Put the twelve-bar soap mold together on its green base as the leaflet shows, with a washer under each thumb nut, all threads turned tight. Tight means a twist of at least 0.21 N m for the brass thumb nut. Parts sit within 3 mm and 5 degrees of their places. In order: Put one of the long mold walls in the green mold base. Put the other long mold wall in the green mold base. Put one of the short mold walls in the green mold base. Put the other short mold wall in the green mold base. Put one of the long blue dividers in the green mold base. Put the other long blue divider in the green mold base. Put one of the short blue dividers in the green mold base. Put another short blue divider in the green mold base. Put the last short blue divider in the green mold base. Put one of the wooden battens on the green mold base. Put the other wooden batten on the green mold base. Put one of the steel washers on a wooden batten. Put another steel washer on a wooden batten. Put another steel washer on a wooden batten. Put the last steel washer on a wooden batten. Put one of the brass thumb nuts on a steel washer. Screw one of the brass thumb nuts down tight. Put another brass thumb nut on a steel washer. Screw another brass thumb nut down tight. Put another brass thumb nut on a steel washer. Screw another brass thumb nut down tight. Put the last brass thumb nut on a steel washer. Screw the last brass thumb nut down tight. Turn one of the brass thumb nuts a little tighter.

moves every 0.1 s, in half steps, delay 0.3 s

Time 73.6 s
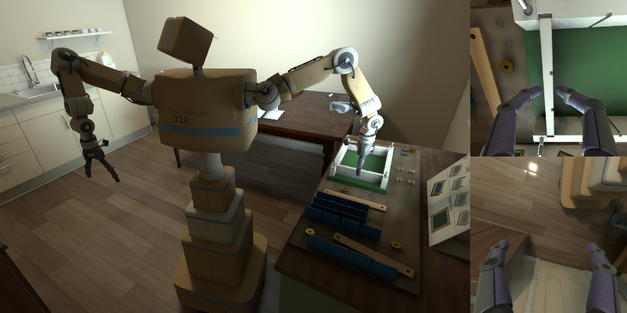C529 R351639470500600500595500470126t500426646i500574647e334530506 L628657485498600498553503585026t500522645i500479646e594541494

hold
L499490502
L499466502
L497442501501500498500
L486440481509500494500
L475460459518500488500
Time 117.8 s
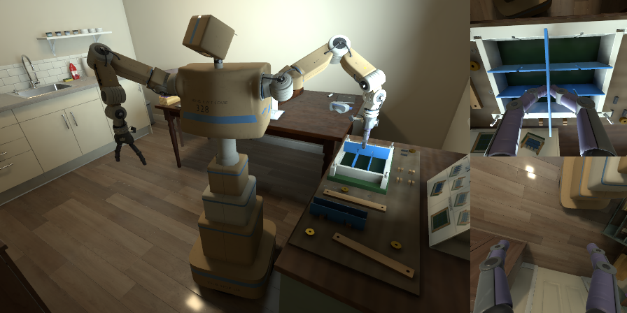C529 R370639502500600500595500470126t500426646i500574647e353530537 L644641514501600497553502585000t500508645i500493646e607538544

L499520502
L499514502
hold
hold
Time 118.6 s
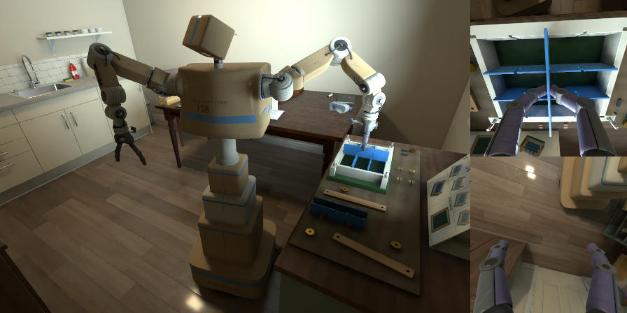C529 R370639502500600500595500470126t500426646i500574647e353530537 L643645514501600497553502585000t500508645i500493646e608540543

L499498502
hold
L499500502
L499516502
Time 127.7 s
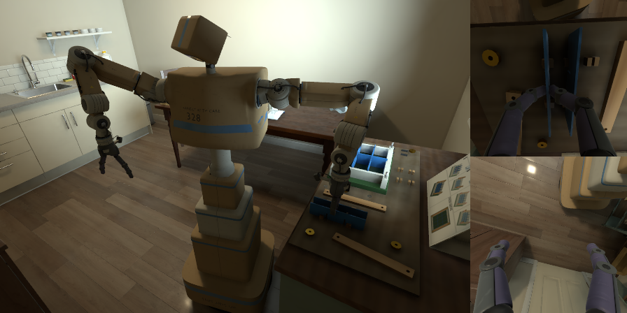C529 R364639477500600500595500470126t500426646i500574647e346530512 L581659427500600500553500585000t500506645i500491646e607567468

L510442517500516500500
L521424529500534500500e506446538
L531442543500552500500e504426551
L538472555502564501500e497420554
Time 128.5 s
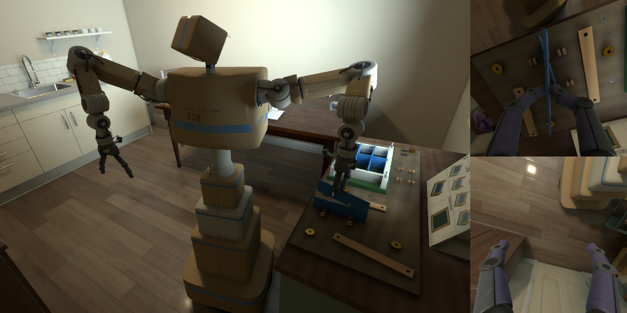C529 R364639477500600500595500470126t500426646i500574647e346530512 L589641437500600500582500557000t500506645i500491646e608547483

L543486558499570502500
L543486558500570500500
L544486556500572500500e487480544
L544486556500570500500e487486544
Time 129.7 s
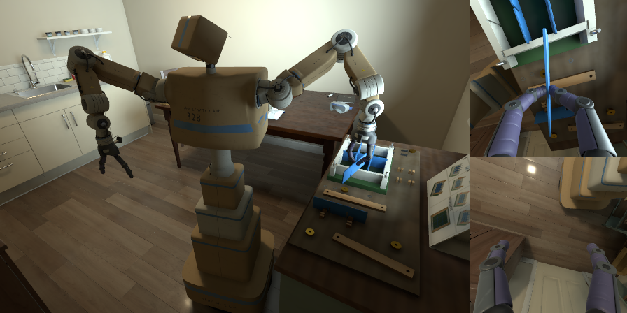C529 R364639477500600500595500470126t500426646i500574647e346530512 L617634472498600502558503419000t500506645i500491646e598529509

L543486558502572501500
L541490557503572499500
L543504558501570498500
L541518557500568500500
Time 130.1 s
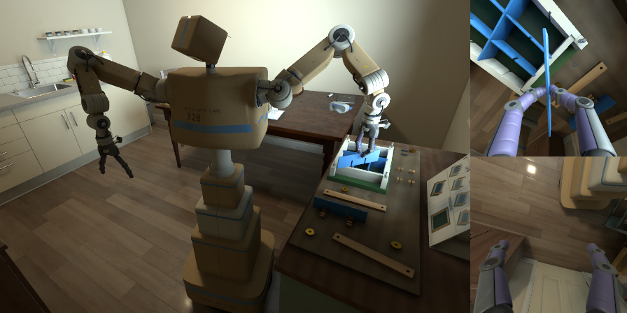C529 R364639477500600500595500470126t500426646i500574647e346530512 L627632483498600504510504401000t500506645i500491646e595525510

L536524546500558500500
L528522536501546498500
L514510522501526498500
hold
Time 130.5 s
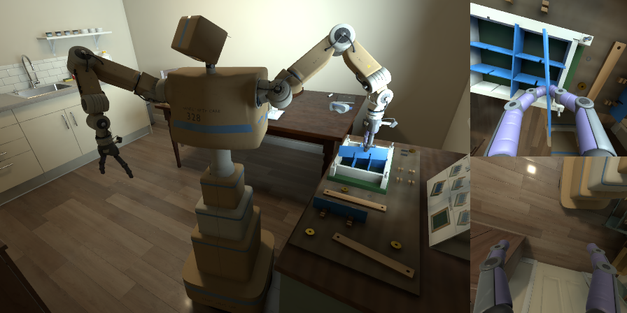C529 R364639477500600500595500470126t500426646i500574647e346530512 L636634495500600505461504408000t500506645i500491646e597527509

hold
L497498501
L499500502
L499508502
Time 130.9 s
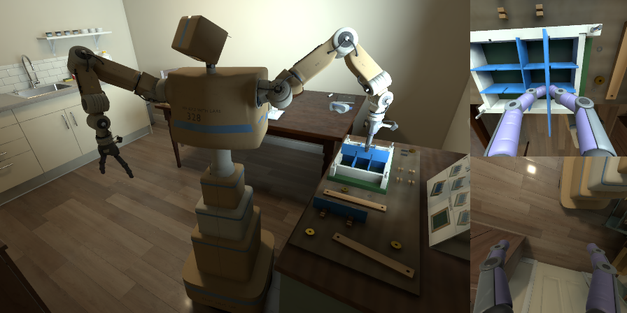C529 R364639477500600500595500470126t500426646i500574647e346530512 L639637498501600505447505416000t500506645i500491646e597527509

L499512502499500502500
L498508499
L499502502
hold
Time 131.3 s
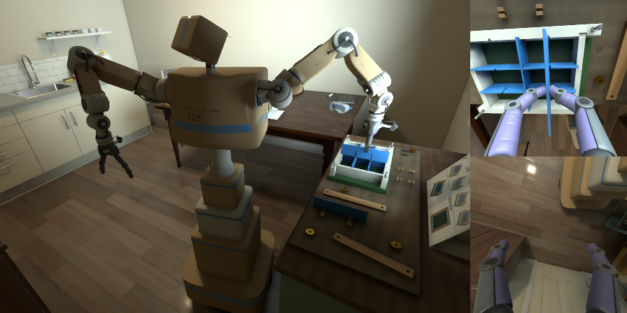C529 R364639477500600500595500470126t500426646i500574647e346530512 L639638498501600505447505415000t500506645i500491646e598529509

hold
L499498502
L499502502
L499506502
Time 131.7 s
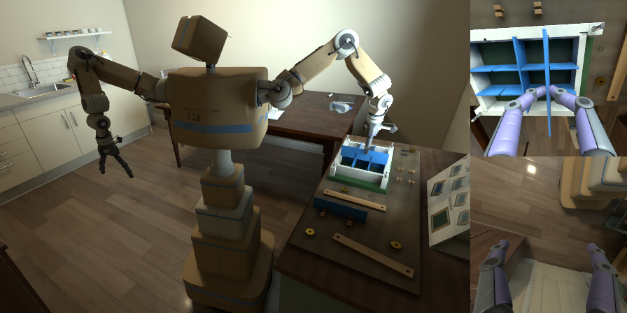C529 R364639477500600500595500470126t500426646i500574647e346530512 L639639498501600505447504415000t500506645i500491646e599529509

L498508503
hold
hold
hold
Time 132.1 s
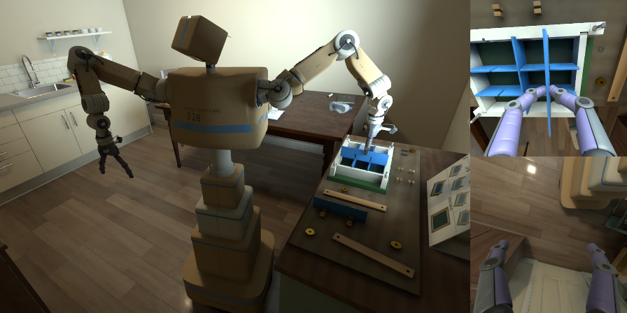C529 R364639477500600500595500470126t500426646i500574647e346530512 L639641498501600505447505415000t500506645i500491646e599530509

L499508502
L499520502
L500516500
hold
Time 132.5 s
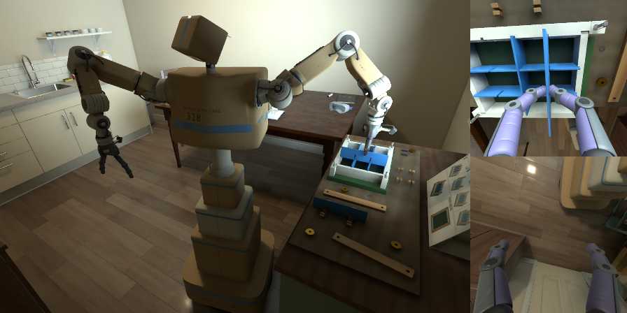C529 R364639477500600500595500470126t500426646i500574647e346530512 L638642498501600505447504415000t500506645i500491646e600531509

hold
hold
L498510503
L501522503
L502518501
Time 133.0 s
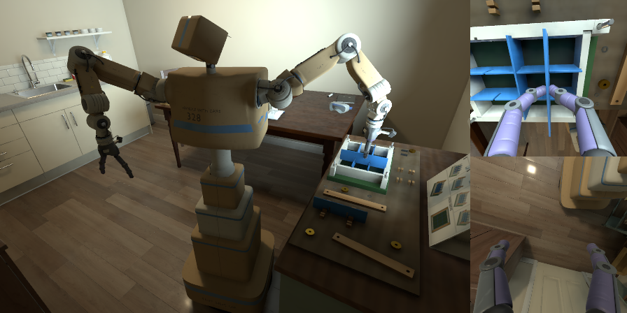C529 R364639477500600500595500470126t500426646i500574647e346530512 L639644498501600505447505415000t500506645i500491646e601532508

L499506502
hold
hold
L499514502
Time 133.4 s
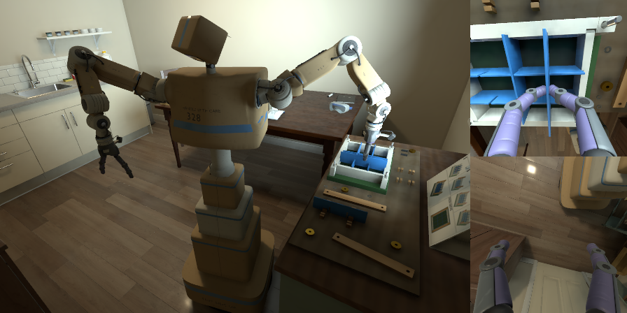C529 R364639477500600500595500470126t500426646i500574647e346530512 L639648498500600505447504415000t500506645i500491646e602535508

L499532502
L499530502
L501516503
L499506502
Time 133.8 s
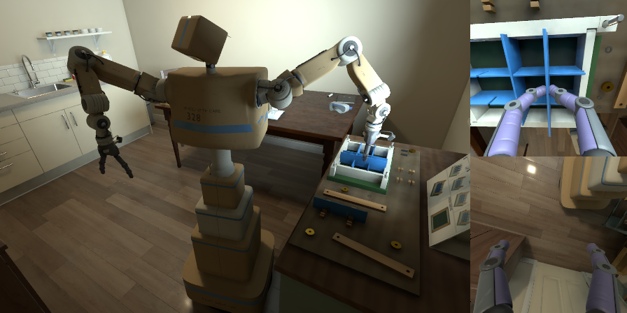C529 R363639477500600500595500470126t500426646i500574647e346530512 L638650498501600505447504415000t500506645i500491646e603537508

hold
hold
hold
Lt500493497i500512495
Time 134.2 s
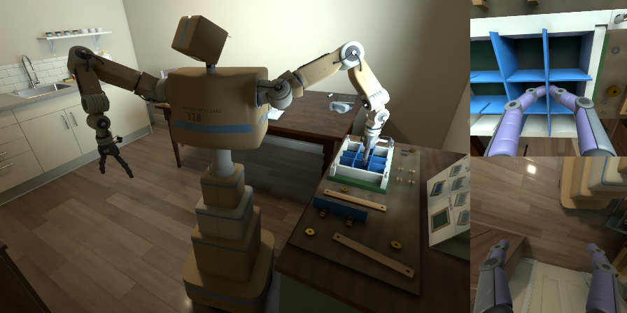C529 R364639477500600500595500470126t500426646i500574647e346530512 L639654498501600505447505415000t500506645i500491646e604539507

Lt500501500i500501500
Lt500502500i500498500
Lt500504500i500496500
Lt500510500i500491500
Lt500510500i500491500
Li500495500
Li500499500
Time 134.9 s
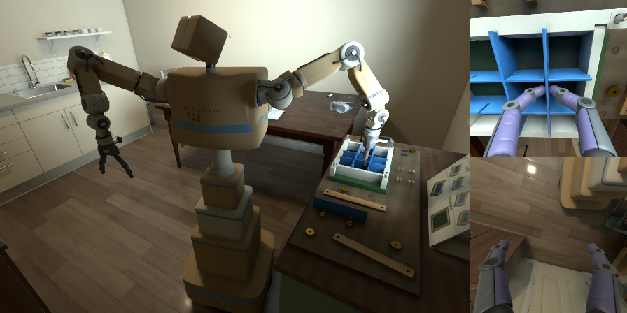C529 R364639477500600500595500470126t500426646i500574647e346530512 L639654498501600505447504415009t500512646i500487646e604539507

hold
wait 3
L498480503
L498454503
L489440488
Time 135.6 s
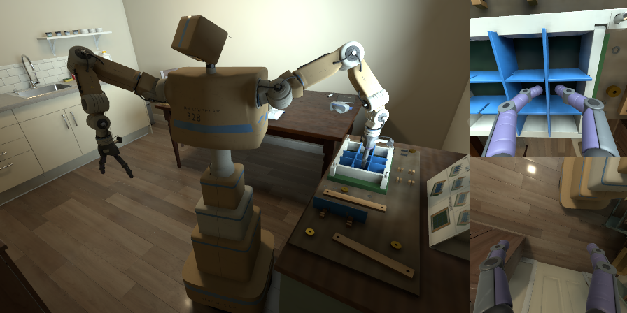C529 R364639477500600500595500470126t500426646i500574647e346530512 L639654498501600505447505415020t500519646i500482646e604539507

L471440461497500501500
L452458439
L443482425497500501500e492482487
L439502420e502498482
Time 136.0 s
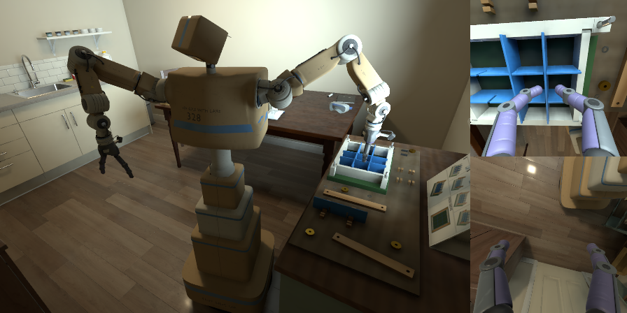C529 R364639477500600500595500470126t500426646i500574647e346530512 L636644494501600504447504415020t500519646i500482646e600531507

L440510418497500501500
L439512420
L440512421497500501500
L440512421
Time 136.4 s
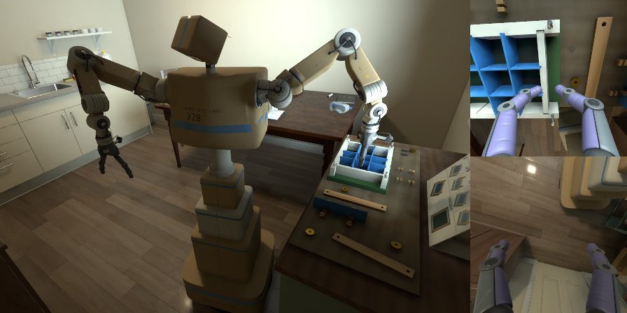C529 R364639477500600500595500470126t500426646i500574647e346530512 L623643477501600503447503415020t500519646i500482646e600529503

L440512421497500501500
L440512421
L440512421497500501500
L440512418e519548447
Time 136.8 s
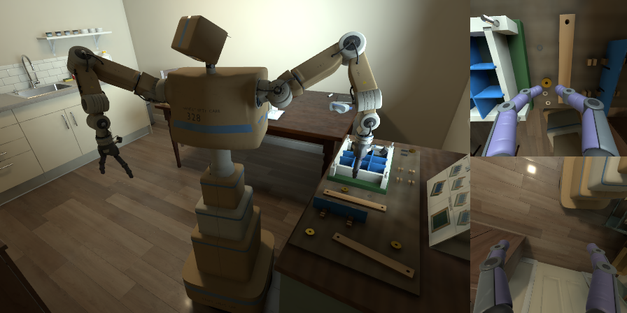C529 R364639477500600500595500470126t500426646i500574647e346530512 L611646460501600502447502415020t500519646i500482646e603533493

L440512421497500501500
L444510426
L454508440497500501500
L467504460
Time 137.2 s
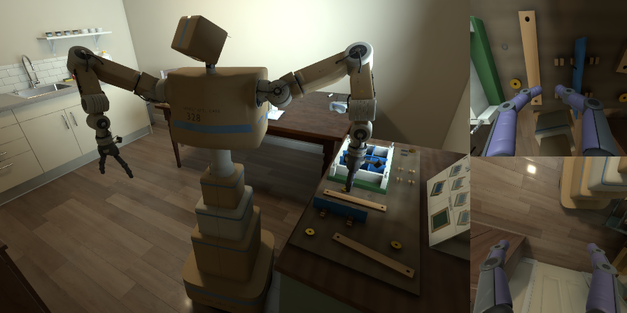C529 R364639477500600500595500470126t500426646i500574647e346530512 L598649443500600501447501415020t500519646i500482646e606542482

L486500485
L497498498
hold
hold
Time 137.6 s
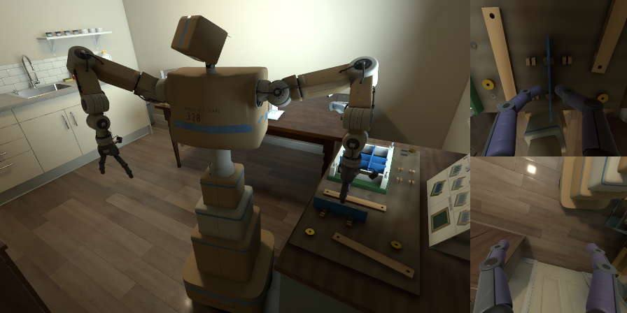C529 R364639476500600500595500470126t500426646i500574647e346530512 L591651433500600500447500415020t500519646i500482646e607550475

L498510503
L498524503
L499534504
L501536503
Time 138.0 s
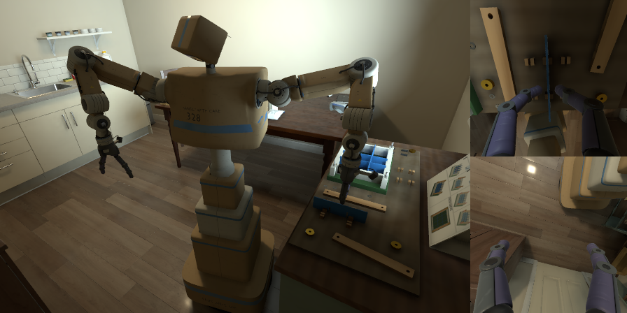C529 R364639477500600500595500470126t500426646i500574647e346530512 L591652433500600500447500415020t500519646i500482646e607551475

L501530503
L501520503
hold
L499500502
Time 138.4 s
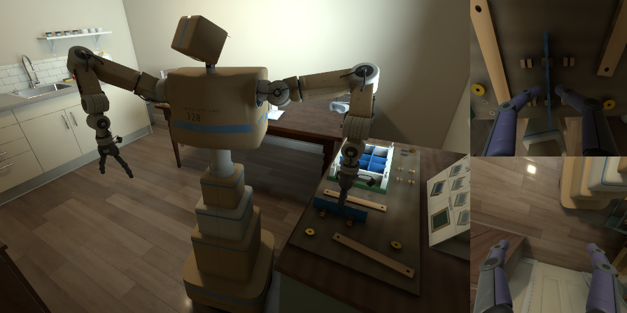C529 R364639477500600500595500470126t500426646i500574647e346530512 L591659433500600500447500415020t500519646i500482646e607555472

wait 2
Lt500496500i500504500
hold
Lt500496500i500504500
Lt500496500i500504500
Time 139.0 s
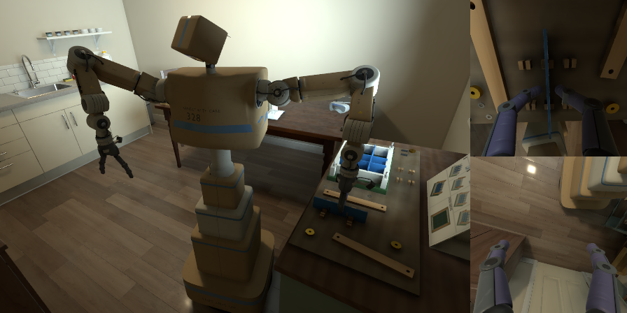C529 R364639477500600500595500470126t500426646i500574647e346530512 L591661433500600500447500415020t500519646i500482646e607556472

Li500504500
Lt500496500i500504500
Lt500496500i500504500
Lt500496500i500504500
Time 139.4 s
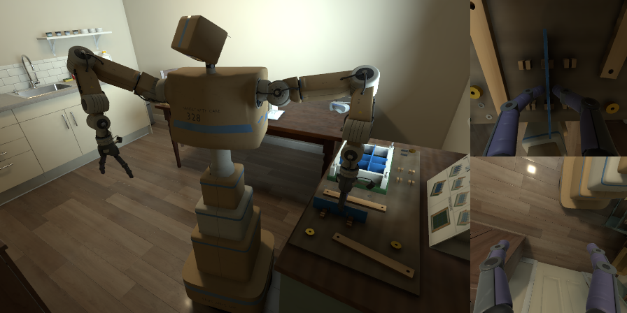C529 R364639477500600500595500470126t500426646i500574647e346530512 L591661433500600500447500415009t500513646i500487646e607556472

Lt500496500i500504500
Lt500498499i500504498
Lt500493497i500513494
Lt500487493i500521489
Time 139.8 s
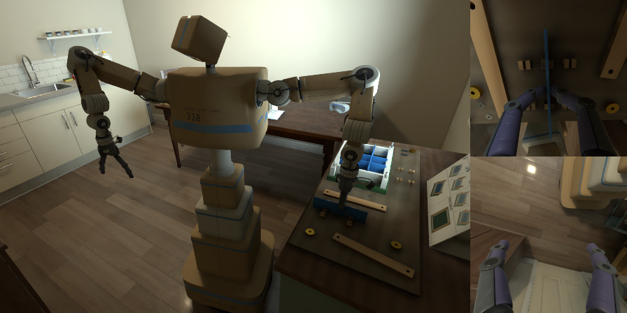C529 R364639477500600500595500470126t500426646i500574647e346530512 L591661433500600500447500415002t500509646i500491647e607556472

L498494503t500486492i500522488
L498478503t500485492i500522488
L501460503
L501452503t500486493
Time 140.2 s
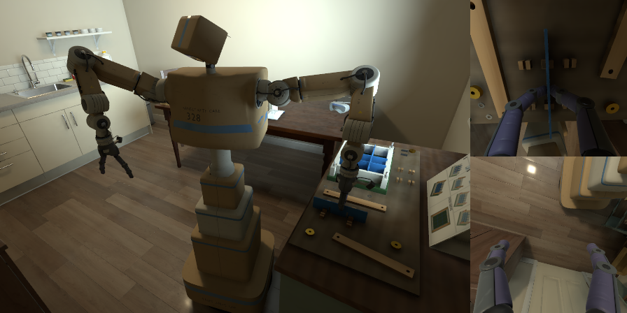C529 R364639477500600500595500470126t500426646i500574647e346530512 L591661433500600500447500415000t500508645i500493646e607556472

L499456502
L499472502
hold
hold
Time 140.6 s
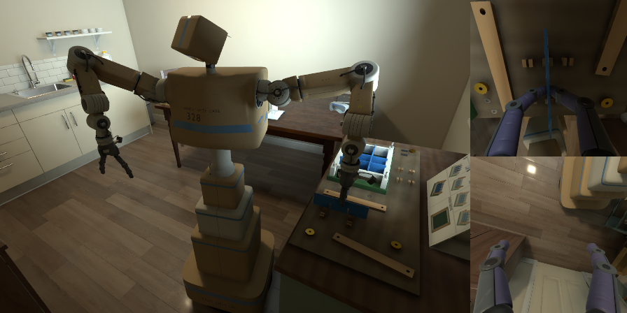C529 R364639477500600500595500470126t500426646i500574647e346530512 L591653433500600500447500415000t500507645i500493646e607551475

hold
B496501500
B485504500
B470508499
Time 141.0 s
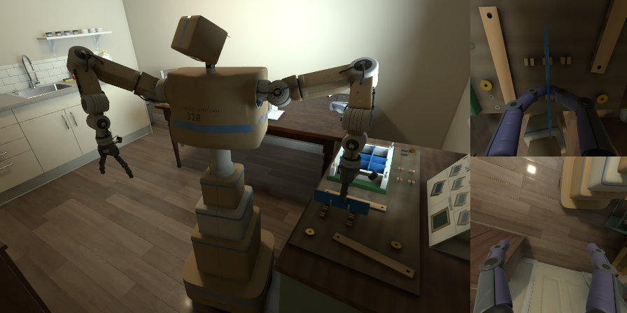C529 R364639477500600500595500470126t500426646i500574647e346530512 L591651433500600500447500415000t500507645i500493646e607550475

L503496509 B457511499
B448513499
B446513499
B451512499
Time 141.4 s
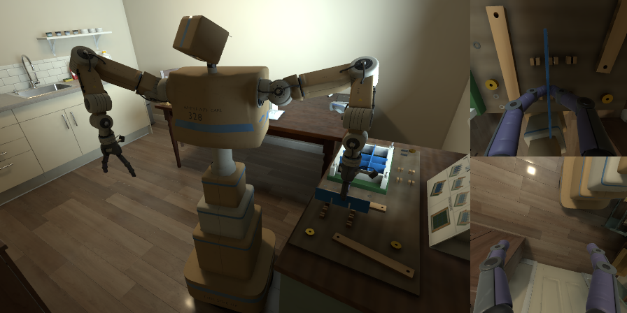C529 R368639484500600500595500470126t500426646i500574647e352530523 L595651440500600500447500415000t500507645i500493646e613549485

B462510500
B478506500
hold
hold
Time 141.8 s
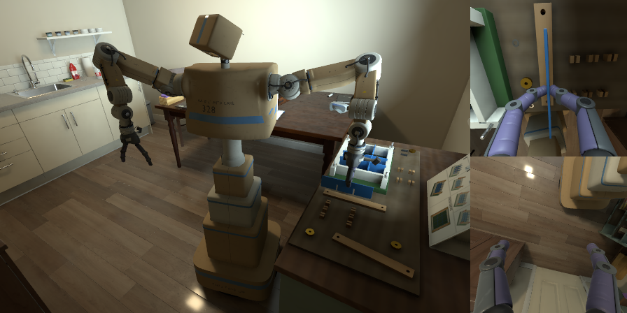C529 R380639504500600500595500470126t500426646i500574647e363530540 L607651460500600500447500415000t500507645i500493646e624550501

hold
hold
hold
hold
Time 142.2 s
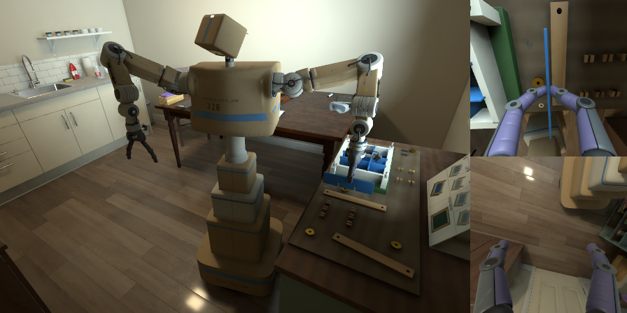C529 R381639506500600500595500470126t500426646i500574647e364530542 L608651462500600500447500415000t500507645i500493646e625550503

hold
hold
L510480517
L522460535
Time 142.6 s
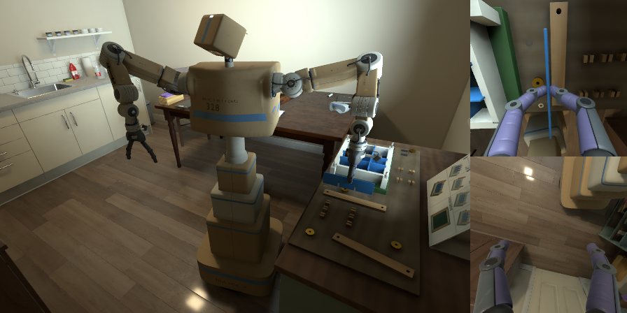C529 R381639506500600500595500470126t500426646i500574647e364530542 L608651462500600500447500415000t500507645i500493646e625550503

L532440549500500500500
L537430556
L542426560503500499500
L543432561
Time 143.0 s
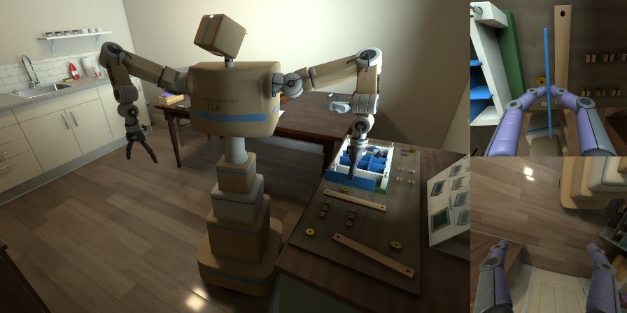C529 R381639506500600500595500470126t500426646i500574647e364530542 L611646466500600500447500415000t500507645i500493646e623541510

L548456569
L555482579502500501500
L559500581503500499500
L559506581503500499500
